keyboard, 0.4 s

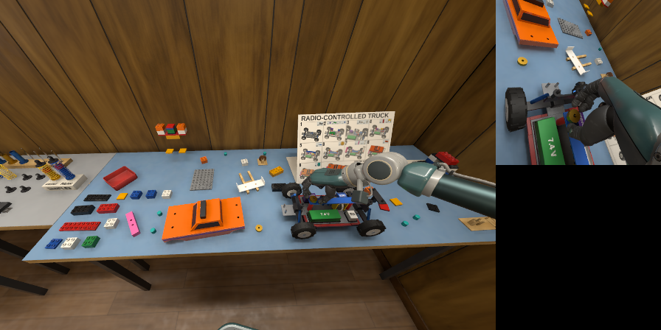R 222 456 338, -2 100 2, -77 -3 63, 28, tips 15 25 124, 24 69 125, 6 68 125, -10 40 66, -21 39 59. Base. Camera 1392, 0 67 74, 100 0 0

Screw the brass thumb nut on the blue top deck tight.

> q39
